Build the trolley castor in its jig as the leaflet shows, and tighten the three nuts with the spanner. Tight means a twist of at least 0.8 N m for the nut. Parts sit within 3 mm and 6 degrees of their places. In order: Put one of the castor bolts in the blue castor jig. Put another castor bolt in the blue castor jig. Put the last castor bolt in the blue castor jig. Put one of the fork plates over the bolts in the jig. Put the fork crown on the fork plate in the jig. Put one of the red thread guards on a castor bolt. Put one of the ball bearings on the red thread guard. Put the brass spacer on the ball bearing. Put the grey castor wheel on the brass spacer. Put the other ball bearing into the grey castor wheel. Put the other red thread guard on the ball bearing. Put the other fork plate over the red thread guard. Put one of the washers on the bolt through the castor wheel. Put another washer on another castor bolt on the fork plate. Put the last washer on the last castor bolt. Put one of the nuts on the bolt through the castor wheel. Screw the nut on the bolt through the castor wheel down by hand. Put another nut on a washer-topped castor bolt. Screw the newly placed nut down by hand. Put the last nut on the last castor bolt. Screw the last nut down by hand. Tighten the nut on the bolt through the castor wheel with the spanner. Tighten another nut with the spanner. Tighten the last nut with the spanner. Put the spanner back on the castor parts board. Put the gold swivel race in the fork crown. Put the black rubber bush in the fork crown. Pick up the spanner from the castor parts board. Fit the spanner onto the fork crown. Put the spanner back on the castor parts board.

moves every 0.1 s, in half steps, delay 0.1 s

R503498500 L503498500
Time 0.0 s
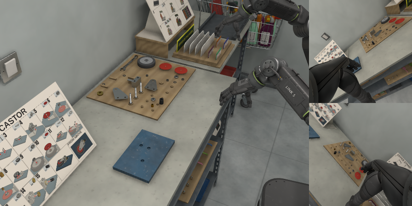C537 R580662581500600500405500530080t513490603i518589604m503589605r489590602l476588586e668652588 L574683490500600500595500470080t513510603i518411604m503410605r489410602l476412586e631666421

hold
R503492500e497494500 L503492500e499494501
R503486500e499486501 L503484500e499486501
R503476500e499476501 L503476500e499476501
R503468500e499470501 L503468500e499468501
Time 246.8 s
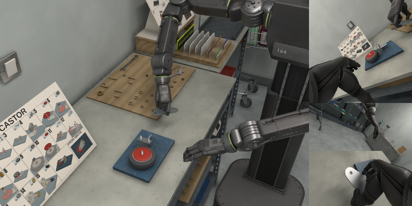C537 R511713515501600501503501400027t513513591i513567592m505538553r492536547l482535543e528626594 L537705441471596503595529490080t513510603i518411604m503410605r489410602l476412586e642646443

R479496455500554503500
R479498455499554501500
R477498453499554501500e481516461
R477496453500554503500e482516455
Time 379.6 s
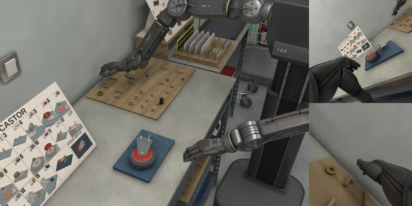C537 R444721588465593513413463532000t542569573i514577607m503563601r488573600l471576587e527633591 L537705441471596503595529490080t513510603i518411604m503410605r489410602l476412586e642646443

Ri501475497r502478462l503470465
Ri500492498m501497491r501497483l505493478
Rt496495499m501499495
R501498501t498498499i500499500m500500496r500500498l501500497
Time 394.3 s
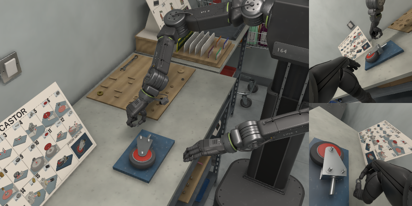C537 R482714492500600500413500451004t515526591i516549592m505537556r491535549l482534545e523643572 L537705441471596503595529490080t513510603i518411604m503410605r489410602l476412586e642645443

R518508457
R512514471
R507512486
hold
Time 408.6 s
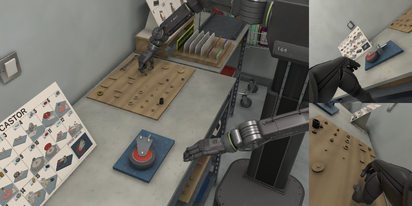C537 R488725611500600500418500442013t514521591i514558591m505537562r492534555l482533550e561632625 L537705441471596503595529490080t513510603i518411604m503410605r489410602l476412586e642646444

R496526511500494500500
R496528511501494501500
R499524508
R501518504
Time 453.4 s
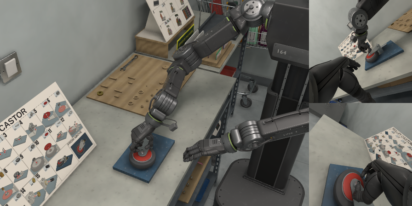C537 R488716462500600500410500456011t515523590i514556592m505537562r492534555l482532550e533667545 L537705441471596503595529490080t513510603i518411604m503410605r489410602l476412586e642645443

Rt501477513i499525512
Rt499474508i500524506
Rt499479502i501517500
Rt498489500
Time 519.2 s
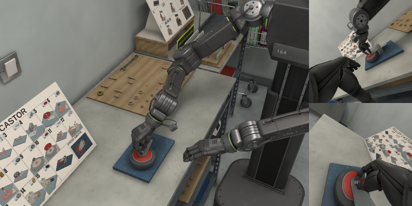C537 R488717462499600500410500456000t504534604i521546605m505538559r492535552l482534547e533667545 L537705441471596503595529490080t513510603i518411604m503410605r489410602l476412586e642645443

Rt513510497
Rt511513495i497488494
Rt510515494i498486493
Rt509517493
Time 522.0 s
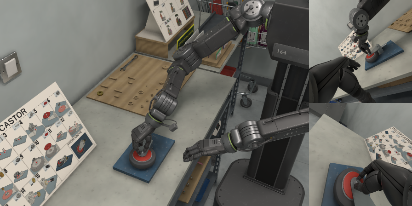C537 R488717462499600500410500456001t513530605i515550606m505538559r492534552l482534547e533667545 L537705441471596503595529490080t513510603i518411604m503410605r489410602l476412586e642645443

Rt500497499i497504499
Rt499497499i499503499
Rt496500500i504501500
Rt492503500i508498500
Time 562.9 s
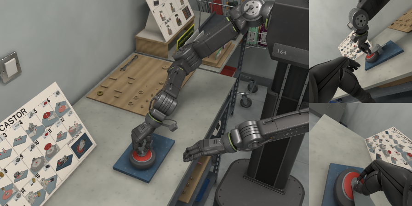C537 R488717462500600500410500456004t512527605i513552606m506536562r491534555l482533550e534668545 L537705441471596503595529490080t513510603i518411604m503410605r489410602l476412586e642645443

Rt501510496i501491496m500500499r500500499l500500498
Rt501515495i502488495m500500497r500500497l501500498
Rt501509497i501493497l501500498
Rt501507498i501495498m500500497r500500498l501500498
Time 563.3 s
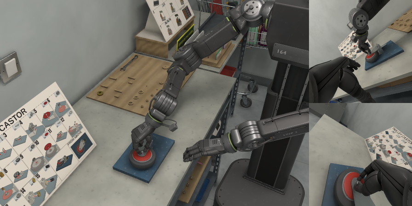C537 R488717462500600500410500456002t512528604i513550605m506537560r492534553l482533549e534668545 L537705441471596503595529490080t513510603i518411604m503410605r489410602l476412586e642645443

Rm500500497r500500498l500500498
Ri501494498r500500498l500500498
Rm500500497r500500498l500500498
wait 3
Rm500501500r500501499l500501499
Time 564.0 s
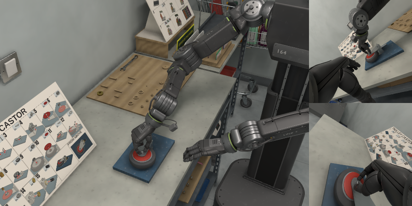C537 R488717462500600500410500456003t512528604i514551605m506537555r492534550l482533545e534668545 L537705441471596503595529490080t513510603i518411604m503410605r489410602l476412586e642645443

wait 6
Rt501508497i501492497m500500501r500500501l500500501
Rt500496500i500504500m500500502r500500502
Rt498495500i501505500m500500503l500500502
Rt495497500i505503500r500500502
Rt491501500i509499500m500500502l500499502
Rt490505500i510495500r500500502
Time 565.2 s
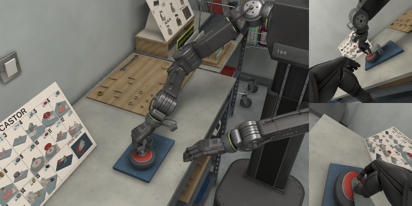C537 R488717462500600500410500456009t510524604i515555605m506538558r492534551l482534546e534668545 L537705441471596503595529490080t513510603i518411604m503410605r489410602l476412586e642645443

Rt494507500i506494500m500500501
Rt501509500i499492499m500500501l501500501
Rt509512499i494488497r500500501
Rt512514497i493486495m500500501
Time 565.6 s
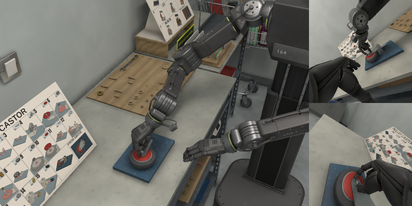C537 R488717462500600500410500456000t502531604i524548605m506537559r492534553l482533548e534668545 L537705441471596503595529490080t513510603i518411604m503410605r489410602l476412586e642645443

Rt513508498i495491496
Rt512509498
Rt509506498
Rt505506497i499499499m500500501r500500501l500500501
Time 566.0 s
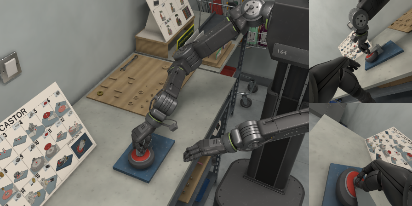C537 R488717462500600500410500456000t512536604i518539602m506537560r492534554l482533548e534668545 L537705441471596503595529490080t513510603i518411604m503410605r489410602l476412586e642645443

Rt505507496i499498498
Rt505507496i499497499
Rt505508496
Rt506509496i499496499
Ri499496498
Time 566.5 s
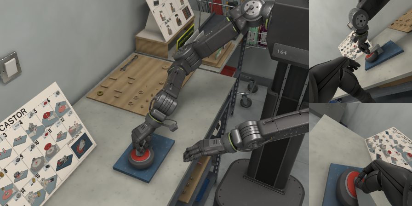C537 R488717462500600500410500456000t511535603i517539602m506537561r492534555l482533549e534668545 L537705441471596503595529490080t513510603i518411604m503410605r489410602l476412586e642645443

Rt503492501i497513503
Rt503489501i497516503
Ri498516504
Rt497494501i501514504
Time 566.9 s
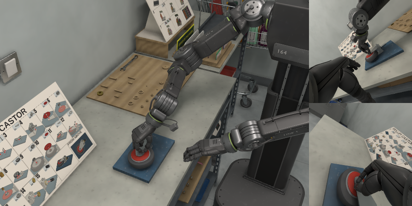C537 R488716462500600500410500456000t513527604i515543601m506537561r492534555l482533549e534668545 L537705441471596503595530490080t513510603i518411604m503410605r489410602l476412586e642645443

Rt492500500i506510503
R499502501499500499500t489504500i509507503
Rt490506500i509505503
Rt497507500i504499501
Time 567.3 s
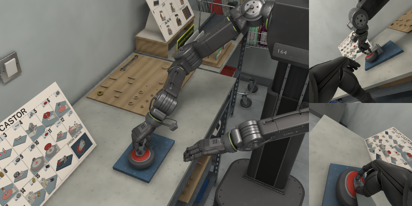C537 R488717462500600500410500456005t504526604i522550604m506537561r492534555l482533549e534667545 L537705441471596503595529490080t513510603i518411604m503410605r489410602l476412586e642645443

Rt506511499i497491498
Rt512514497i493486495
Rt514509498i495490496
hold
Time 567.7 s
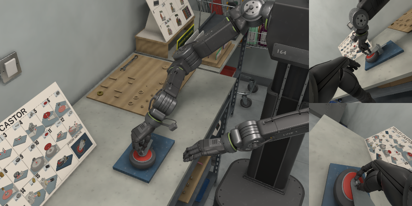C537 R488717462500600500410500456000t504533604i522546604m506537561r492534555l482533549e533668545 L537705441471596503595529489080t513510603i518411604m503410605r489410602l476412586e642645443

Ri496491496
Rt509509496i496492496
Rt508509496i496491496
Rt508510495
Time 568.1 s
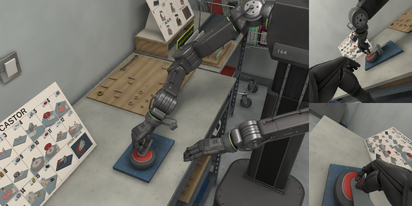C537 R488716462500600499410500456000t509533604i519545604m506537561r492534555l482533549e533667545 L537705441471596503595529490080t513510603i518411604m503410605r489410602l476412586e642645443

Rt508512495
Rt507512495
hold
Rt499494501i497505501
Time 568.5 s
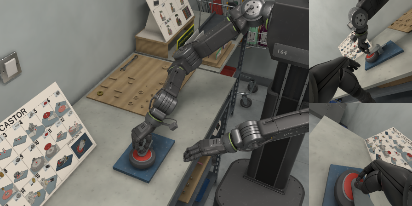C537 R488716462500600499410500456000t516535603i516545604m506537561r492534555l482533549e533667545 L537705441471596503595529490080t513510603i518411604m503410605r489410602l476412586e642645443

Rt497490502i497508501
Rt496488502i497511501
Rt496492501i500508501
Rt492497500i505502500
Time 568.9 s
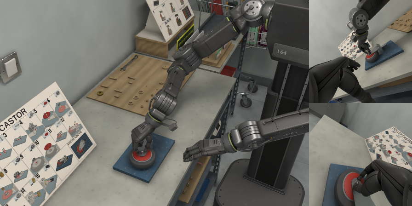C537 R488717462500600500410500456007t514526604i513554605m506537561r492534555l482533549e533668545 L537705441471596503595529490080t513510603i518411604m503410605r489410602l476412586e642645443

Rt489502500i509498500
Rt489506500i510495500
Rt495507500i506494500
Rt503510499i499491498
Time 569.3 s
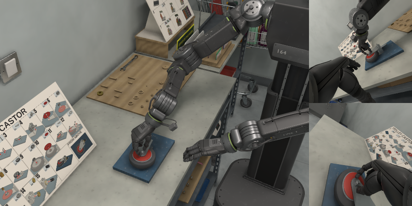C537 R488717462500600500410500456004t501527605i524552605m506537561r492534555l482533549e533668545 L537705441471596503595529490080t513510603i518411604m503410605r489410602l476412586e642645443

Rt510513498i494487496
Rt512514497i493486495
Rt513508498i496491497
Rt511508498i498494498
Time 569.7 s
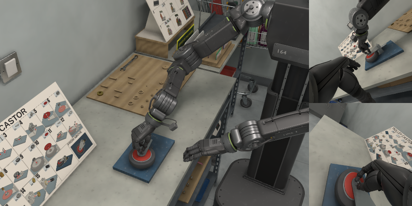C537 R488716462500600499410500456000t506534604i519542604m506537561r492534555l482533549e533667545 L537705441471596503595529490080t513510603i518411604m503410605r489410602l476412586e642645443

Rt510508497i498495497
Rt506508496i498496497
hold
Rt506509495i499496498
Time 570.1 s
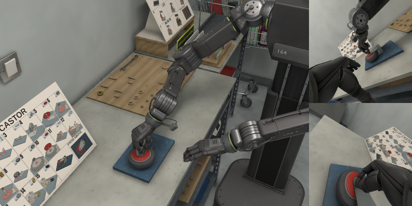C537 R488717462500600500410500456000t512535604i517540602m506537561r492534555l482533549e534667545 L537705441471596503595529490080t513510603i518411604m503410605r489410602l476412586e642645443

Rt506510495i499496498
hold
hold
Rt502492501i497512503
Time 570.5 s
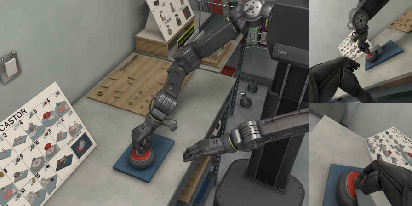C537 R488717462500600499410500456000t511534603i516540602m506537561r492534555l482533549e534668545 L537705441471596503595529490080t513510603i518411604m503410605r489410602l476412586e642645443

Rt502489501i497515503
Rt501490501
Rt496495501i502512503
Rt491500501i507508503
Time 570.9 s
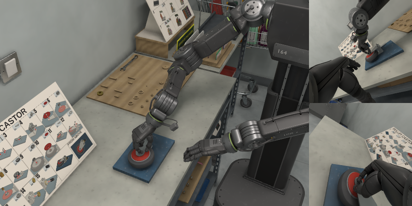C537 R489716462500600499410500455005t513525604i515547603m506537561r492534555l482533549e534668545 L537705441471596503595530490080t513510603i518411604m503410605r489410602l476412586e642645443

Rt489505500i510501502
Rt492507500i508495500
Rt499508500i501492499
Rt507512499i495488497
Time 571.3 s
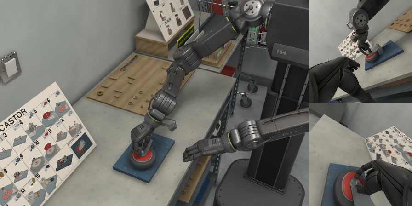C537 R488717462500600500410500456002t501529605i525550605m506537561r492534555l482533549e533668545 L537705441471596503595529489080t513510603i518411604m503410605r489410602l476412586e642645443

Rt512514497i493486495
Rt513508498i495490496
Rt513508498
Rt512509497
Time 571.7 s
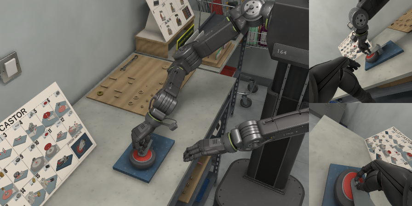C537 R488716462500600499410500456000t507534604i520542604m506537561r492534555l482533549e533667545 L537705441471596503595529490080t513510603i518411604m503410605r489410602l476412586e642645443

Ri497494497
Rt507507496i497494496
Rt507507496
Rt510509496i498496498
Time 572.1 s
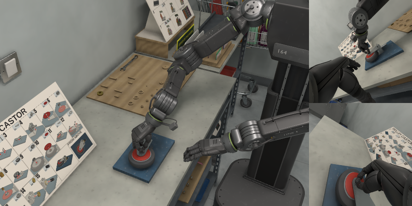C537 R488716462500600500410500456000t507536603i517539602m506537561r492534555l482533549e533667545 L537705441471596503595529490080t513510603i518411604m503410605r489410602l476412586e642645443

hold
hold
Rt508504499i499500500
Rt509496502i498508503
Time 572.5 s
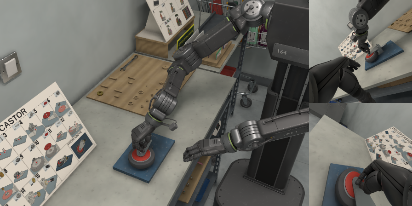C537 R488717462500600500410500456000t505540600i516536600m506537561r492534555l482533549e533667545 L537705441471596503595529490080t513510603i518411604m503410605r489410602l476412586e642645443

Rt509486504i497517505
Rt509484504i497519505
hold
Ri498518505
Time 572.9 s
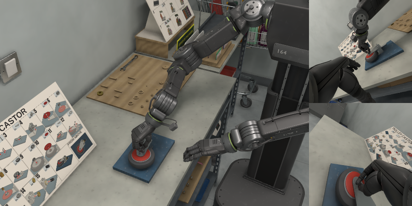C537 R488716462500600500410500456000t506531602i515540601m506538562r492534555l482533549e533667545 L537705441471596503595529490080t513510603i518411604m503410605r489410602l476412586e642645443

Rt503496501
hold
Rt500501500i500502501
Rt500500501i498508503m500499501
Rt500499500i498510503m499499501l500500501
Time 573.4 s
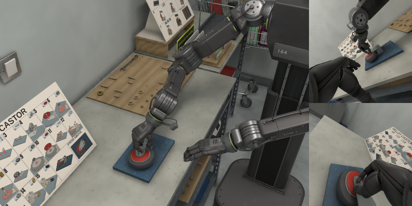C537 R488716462500600500410500456004t513524604i515543601m506538561r492534555l482533549e533667545 L537705441471596503595530490080t513510603i518411604m503410605r489410602l476412586e642645443

Rt500498500i497517504
Rt500497500i497521505
R500504500t500498500i496524505
R500500500i496526504
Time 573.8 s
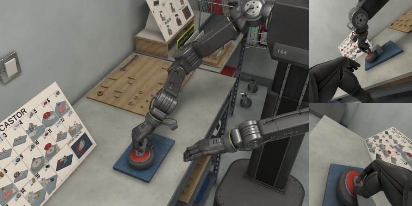C537 R488716462500600500410500456006t512522604i515544602m505537563r492534555l482533550e533667545 L537705441471596503595530490080t513510603i518411604m503410605r489410602l476412586e642645443

Ri496527503
Ri496527503
Ri496527502
Ri496528502
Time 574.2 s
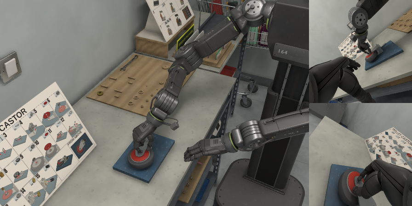C537 R489715462500600500410500455009t512521604i514550603m505537562r492534555l482533550e533667545 L538705441471596503595530490080t513510603i518411604m503410605r489410602l476412586e642645443

Ri496529502
Rt500505500i500501500
Rt500506500i502500500
Ri502499500
